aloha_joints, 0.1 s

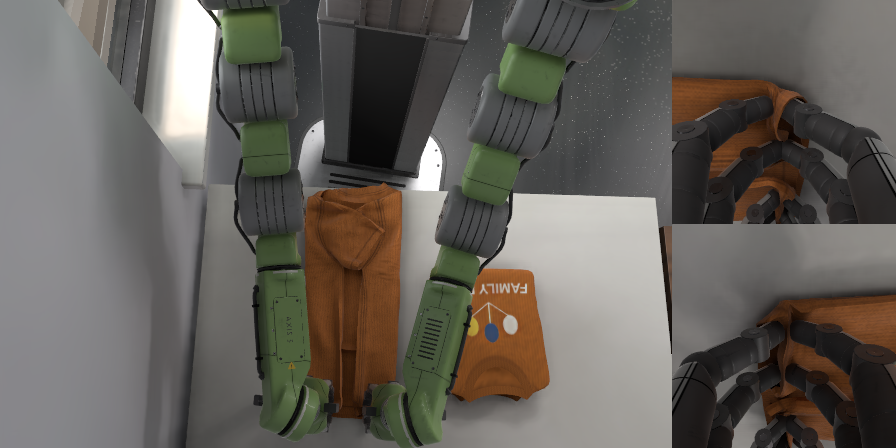R joints -14 38 8 39 157 101 -23, 611 -22 21, -2 15 -99, -100 -9 1, 0, tips 19 -5 146, 18 11 147, -18 7 148, -18 -9 148. L joints -8 29 9 53 154 108 -21, 603 85 20, 2 -16 -99, 100 9 0, 0, tips 19 2 146, 18 -14 146, -18 -6 148, -18 4 148. Torso joints 749. Base. Camera 562 1 1203, -24 -4 -97, -17 99 0
[-0.139, 0.513, 0.155, 0.926, 2.694, 1.885, -0.371, 0.00, 0.019, 0.002, 0.146, 0.018, -0.014, 0.146, -0.018, -0.006, 0.148, -0.018, 0.004, 0.148, -0.251, 0.665, 0.138, 0.685, 2.748, 1.767, -0.400, 0.00, 0.019, -0.005, 0.146, 0.018, 0.011, 0.147, -0.018, 0.007, 0.148, -0.018, -0.009, 0.148, 0.749, 0.000, 0.000, 0.000]

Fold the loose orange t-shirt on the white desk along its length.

[-0.139, 0.515, 0.150, 0.922, 2.700, 1.875, -0.368, 0.00, 0.019, -0.021, 0.131, 0.018, 0.020, 0.127, -0.018, 0.030, 0.123, -0.018, -0.033, 0.122, -0.251, 0.672, 0.131, 0.677, 2.753, 1.757, -0.397, 0.00, 0.019, 0.019, 0.132, 0.018, -0.023, 0.126, -0.018, -0.030, 0.123, -0.018, 0.027, 0.124, 0.749, 0.000, 0.000, 0.000]
